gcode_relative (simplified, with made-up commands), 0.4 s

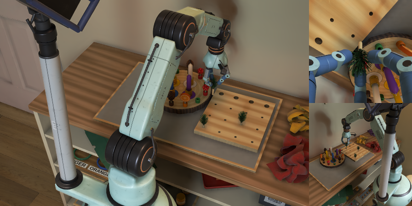R 553 -48 175, 1 0 -100, -18 98 0, 25, tips 0 -22 146, 17 10 146, -18 10 146. Base. Camera -690 -456 1258, 64 35 -68, 45 -89 -4

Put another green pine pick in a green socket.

G91 G1 X75.7 Y47.5 Z11.3 A-0.2 B0.3 C4.7 S10.3
